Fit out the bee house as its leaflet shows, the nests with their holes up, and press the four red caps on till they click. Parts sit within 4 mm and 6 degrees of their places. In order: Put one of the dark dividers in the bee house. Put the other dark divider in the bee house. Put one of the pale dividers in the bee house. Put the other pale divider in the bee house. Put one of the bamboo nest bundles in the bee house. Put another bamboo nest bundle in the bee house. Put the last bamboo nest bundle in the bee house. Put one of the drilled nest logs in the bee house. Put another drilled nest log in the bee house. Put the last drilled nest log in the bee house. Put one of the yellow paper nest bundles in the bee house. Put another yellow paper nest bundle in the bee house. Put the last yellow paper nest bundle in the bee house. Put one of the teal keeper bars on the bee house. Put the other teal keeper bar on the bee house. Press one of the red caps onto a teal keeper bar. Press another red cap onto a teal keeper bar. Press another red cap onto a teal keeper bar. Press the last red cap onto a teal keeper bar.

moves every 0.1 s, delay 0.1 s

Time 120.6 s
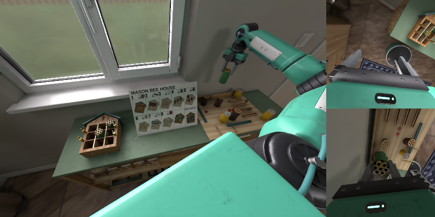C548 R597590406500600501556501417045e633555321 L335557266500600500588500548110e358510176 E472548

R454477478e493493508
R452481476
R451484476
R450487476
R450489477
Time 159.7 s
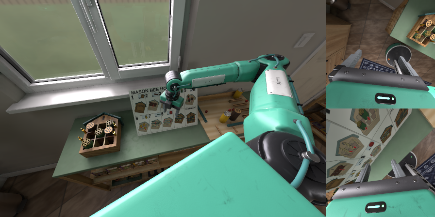C548 R513622349500600500586500450061e606554348 L335557266501600500588500548110e359510176 E472548

R553499509
R553500509500501500500
R552499509
R553499509
R553500509500501499500
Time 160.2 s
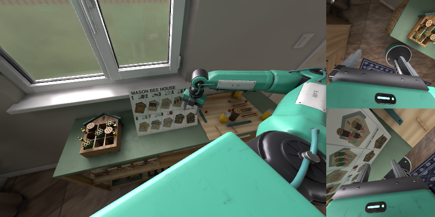C548 R542623354500600500586500449061e631557325 L335558266501600500588500548110e358510176 E472548

R553500509
R552499509e520506461
R552499509e518508461
R553499509
R553499509500501500500
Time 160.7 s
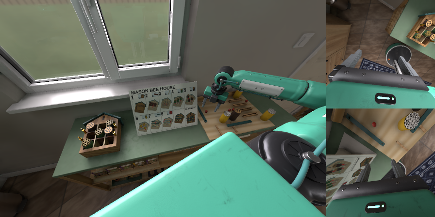C548 R571622360500600500586500448061e644560302 L335557266501600500588500548110e358510176 E472548

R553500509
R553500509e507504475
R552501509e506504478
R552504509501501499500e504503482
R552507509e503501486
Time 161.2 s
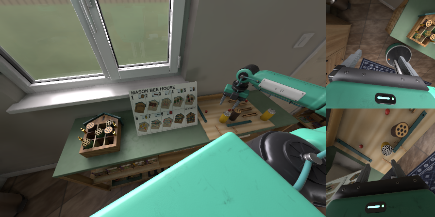C548 R600623365499600500585500448061e649562286 L335557266501600500588500548110e358510177 E472548

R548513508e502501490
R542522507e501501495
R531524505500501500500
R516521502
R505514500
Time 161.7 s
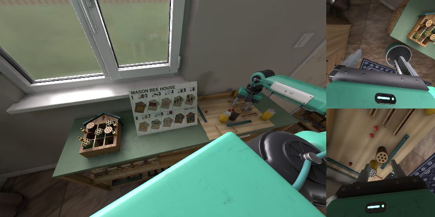C548 R624632370499600500584500446061e650562281 L335557266501600500588500548110e358510177 E472548

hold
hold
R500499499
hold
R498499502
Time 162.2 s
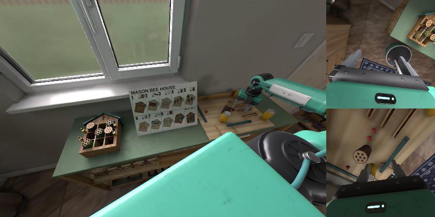C548 R626636370500600500584500446061e650562282 L335557266501600500588500548110e358510177 E472548

R495498506
R491498514
R486499522
R486499523
R489499517
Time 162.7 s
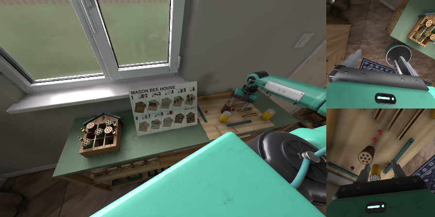C548 R622636377500600500584500446061e648561289 L335557266501600500588500548110e358510177 E472548

R494499509
hold
hold
hold
hold
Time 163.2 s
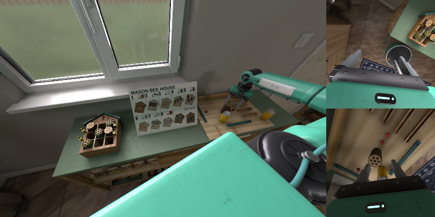C548 R619636382500600500584500446061e647560295 L335557266500600500588500548110e358510176 E472548

hold
hold
R499499498
hold
R499499499
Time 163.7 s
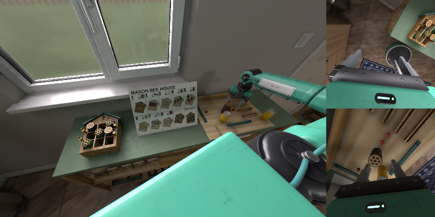C548 R619636381500600500584500446061e647560295 L335557266501600500588500548110e358510176 E472548

hold
hold
R497504505
R494510510
R494517509
R497520505
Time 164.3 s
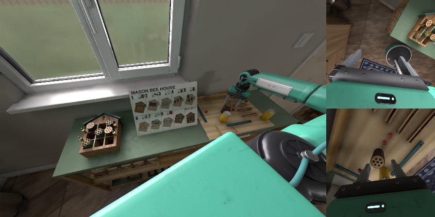C548 R617638384500600500584500446061e646560298 L335557266501600500588500548110e358510177 E472548

R499515502
R500508500501499500500
R500502499
hold
hold
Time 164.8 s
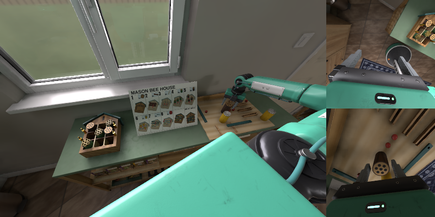C548 R616646385500600500585500447061e644560302 L335557266500600500588500548110e358510176 E472548

R500499499500500500476
hold
hold
hold
R500498499
R499491499
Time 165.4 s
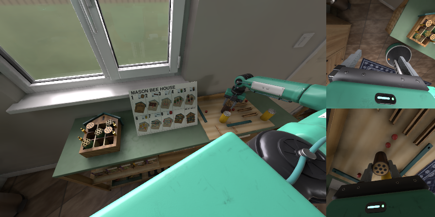C548 R616645385500600500585500447045e644560302 L335557266501600500588500548110e358510176 E472548

R497481498500500500490e501504494
R492468496
R485457494
R477456491
R469459489
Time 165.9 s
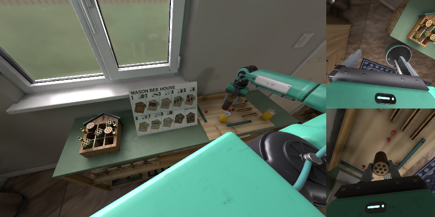C548 R611630384500600500585500447044e646561298 L335557266500600500588500548110e358510176 E472548

R463464487
R459470485
R455475484
R453479483e493501514
R452483483
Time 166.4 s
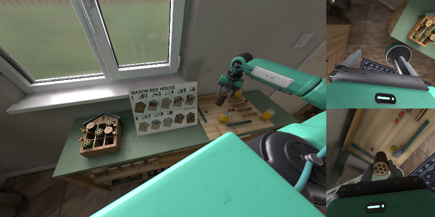C548 R589613376500600500585500447044e645560300 L335557266500600500588500548110e358510176 E472548

R452485483
R452488483
R450489482
R449491482
R450493482
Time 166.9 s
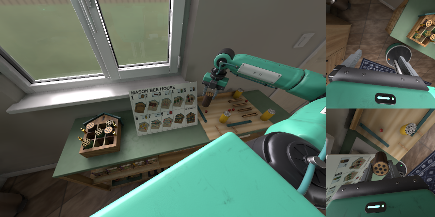C548 R562606367501600500585500447044e639558312 L335557266500600500588500548110e358510176 E472548

R450494482
R450495482e473489534
R450496482
R450497482
R449498482
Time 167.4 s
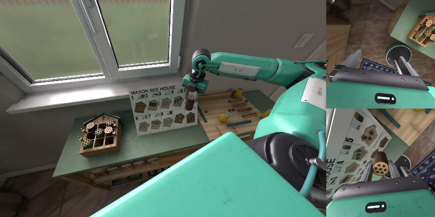C548 R535604358501600500585500447044e626553330 L335557266500600500588500548110e358510176 E472548

R450498482e457490535
R451498483e456488532
R450499482e453488530
R450499482
R450499482
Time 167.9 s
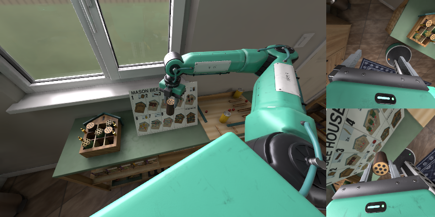C548 R506604348501600500585499447044e602547349 L335557266501600500588500548110e359510176 E472548

R451500482
R451500483
R451500483e444495514
R451501482e443495510
R451502482e445498507
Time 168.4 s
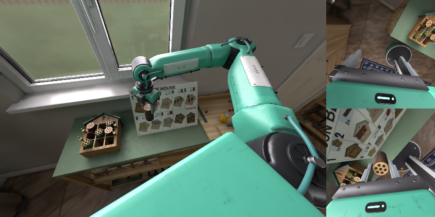C548 R479604339501600500585499447044e572544360 L335557266501600500588500548110e359510176 E472548

R452502482e444501503
R452502483e446501500
R451504483e447501497
R452505483
R452507482
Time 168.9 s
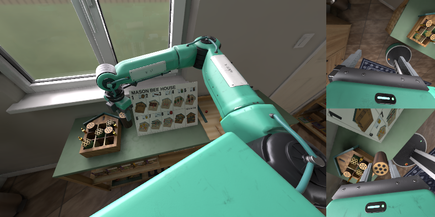C548 R451607329501600500585499447044e541543361 L335558266501600500588500548110e359510176 E472548

R452508483
R453510484
R454513484
R455517485
R460523487
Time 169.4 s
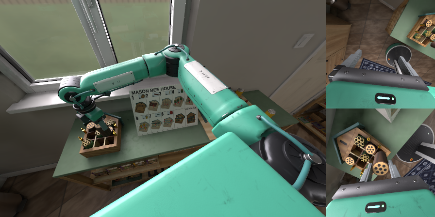C548 R424613320501600500585499447044e513548354 L336557266501600500588500548110e359510176 E472548

R467528489
R480525493
R492519497
R499509500
hold
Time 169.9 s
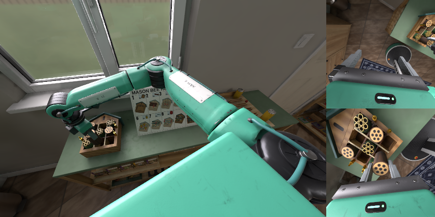C548 R411626315501600500585500447044e498556347 L336558266501600500588500548110e360510176 E472548

R502499501
hold
hold
hold
R503499500
hold
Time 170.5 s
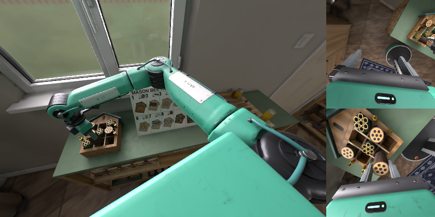C548 R411626316500600500585500447044e498556347 L336557266501600500588500548110e359510176 E472548

R502498500
hold
hold
hold
R501505500500501500500
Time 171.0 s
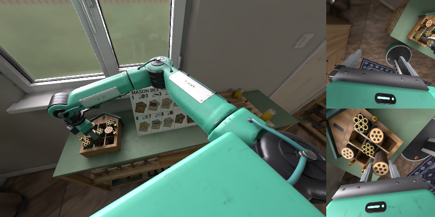C548 R411626316500600500585500447044e498556347 L336557266501600500588500548110e359510176 E472548

R501511500
R501518499
R501524499
R501528500
R502527500
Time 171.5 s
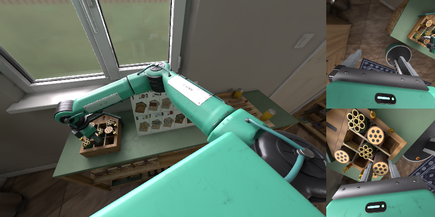C548 R411636316500600500584500446044e497561346 L336557266501600500588500548110e359510176 E472548

R502520499
R501512499
R501506500
R501501500
hold
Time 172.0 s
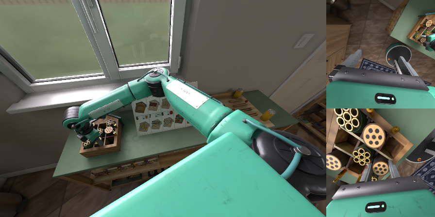C548 R411644316500600500584500446044e497566346 L336557266501600500588500548110e359510176 E472548

hold
R501500500501500500510
R501500500501500500508
hold
hold
R502493499
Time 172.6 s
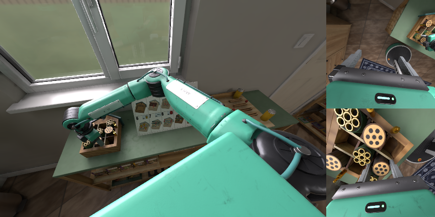C548 R411644316501600501584500446052e496566345 L336558266501600500588500548110e359510176 E472548

R502485499
R506474501e504483504
R514463504
R526462508
R541474512
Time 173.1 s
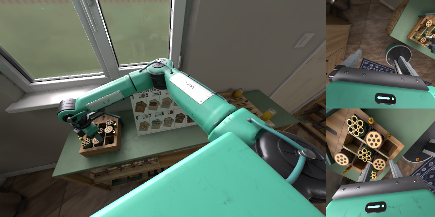C548 R415630317500600501584500446052e500558348 L336557266501600500588499548110e360510176 E472548

R551488515
R554496516
R555499516499500500509
R555500515
R555500515
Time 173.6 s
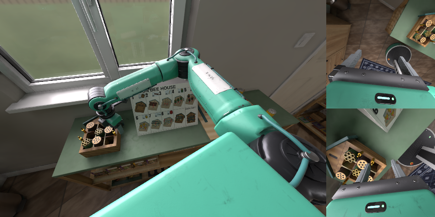C548 R442625325499600500584501446061e525553359 L336557266501600500588499548110e359510176 E472548

R555500514e551494508
R555500514e553495505
R555500515e556498502
R555500515
R555499514
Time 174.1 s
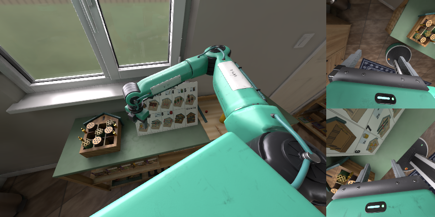C548 R472626334499600500584500446061e555552363 L335558266501600500588499548110e359510176 E472548

R556500514
R555500514
R555500513e558499482
R555500513
R555500513
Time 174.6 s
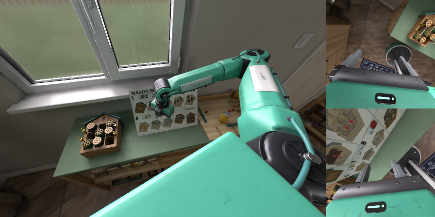C548 R502627341499600500584500446061e589553356 L335558266501600500588500548110e359511176 E472548

R555500513
R554499513
R555499512
R554499512
R555499512
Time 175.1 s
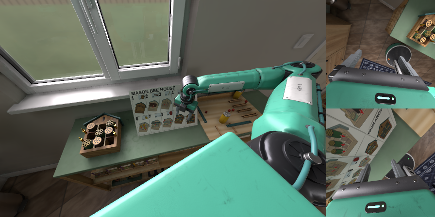C548 R532628349499600500584500446061e620556337 L335558266501600500588500548110e358511176 E472548

R554500512
R555500512e532509455
R555500511e528510456
R554499511e522511456
R554499511
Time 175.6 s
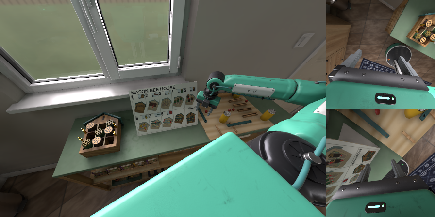C548 R561626356499600500584500446061e640559311 L335557266501600500588500548110e358510176 E472548

R555500510
R555501510e511507467
R554503510e508507472
R553508510e507504475
R551514509e505502480
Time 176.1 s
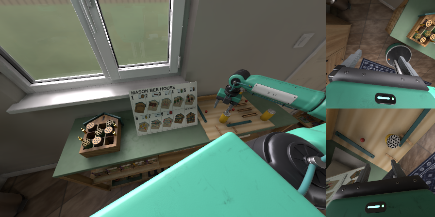C548 R592628362499600500584501446061e648564290 L335557266501600500588500548110e358510177 E472548

R539516507e503503487
R522517504
R509513501
hold
R500500499
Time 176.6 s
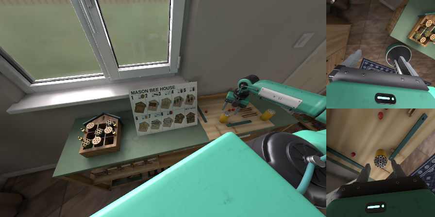C548 R606636365500600500584500446061e650565284 L335557266501600500588500548110e358510177 E472548

hold
hold
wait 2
R498499499
hold
hold
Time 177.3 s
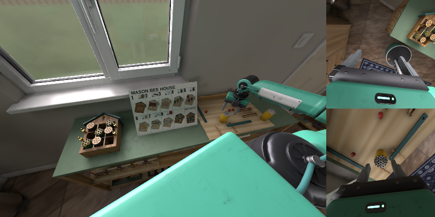C548 R606636365500600500584500446061e650565284 L335557266501600500588500548110e358510177 E472548

hold
R500506498
R499513498
R500518499
R501519499
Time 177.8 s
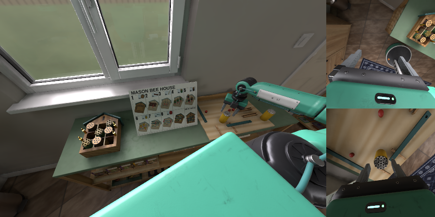C548 R605640365500600500584500446061e649564285 L335557266501600500588500548110e358510177 E472548

R500513499
R500506499
R500502499
hold
hold
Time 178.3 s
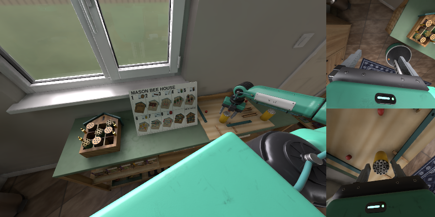C548 R605646365500600500584500446061e649563287 L335557266501600500588500548110e358510177 E472548

R500499499500500500479
hold
hold
hold
R500498499
R499490499500499500495
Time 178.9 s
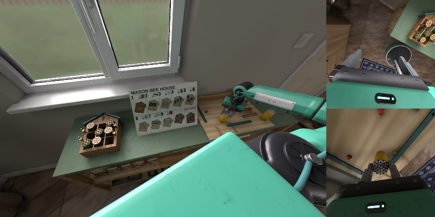C548 R605646365500600500584500446044e649563287 L335557266501600500588500548110e358510177 E472548

R498480499e501505495
R495466499
R491454498
R484450497
R478451497e497502510
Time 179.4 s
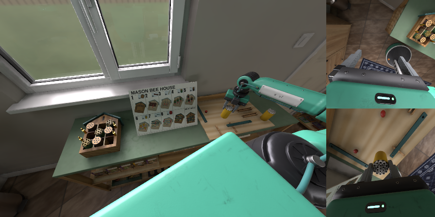C548 R602629364500600500585500447044e649564284 L335557266500600500588500548110e358510177 E472548

R470454496e496501516
R465458496500501500500e495498521
R460463494e492495528
R456467494e489493533
R453473494
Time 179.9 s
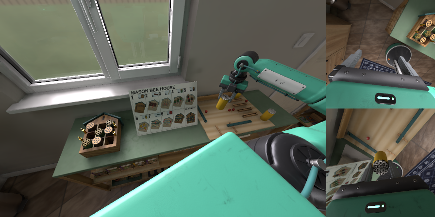C548 R584606362500600500584500446044e647563293 L335557266501600500588500548110e358510177 E472548

R450476494
R449481493
R449484494
R447486493
R447488493
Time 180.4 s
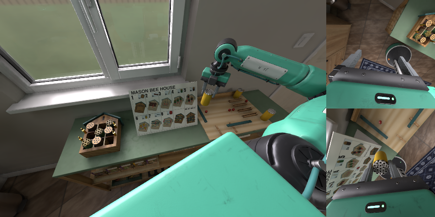C548 R555595359501600500584499446044e638557314 L335557266500600500588500548110e358510176 E472548

R447490493e467481541
R447492493
R447493493
R447495493
R446496493e453484534
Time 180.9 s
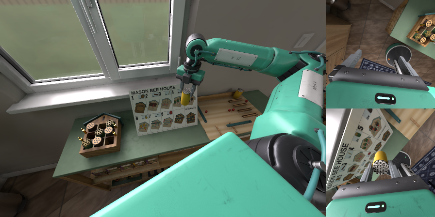C548 R526591356501600500584499446044e619548337 L335558266501600500588500548110e358510176 E472548

R446497493e450485531
R446498493e448488528
R446499493e448488524
R447499493
R447499494
